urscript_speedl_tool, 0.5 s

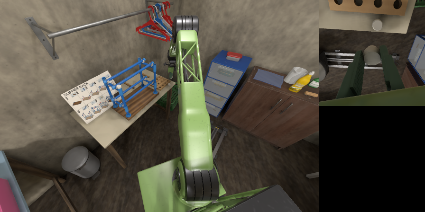R 122 750 1060, 0 100 1, 33 -1 94, 28. Base. Camera 890, 0 75 66, 100 0 0

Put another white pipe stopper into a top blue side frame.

speedl(in_tool([0.035, -0.117, -0.189, -0.01, 0.00, 0.25]), a=5)
rq_move(255)
set_base([0.000, 0.000, 0.000])
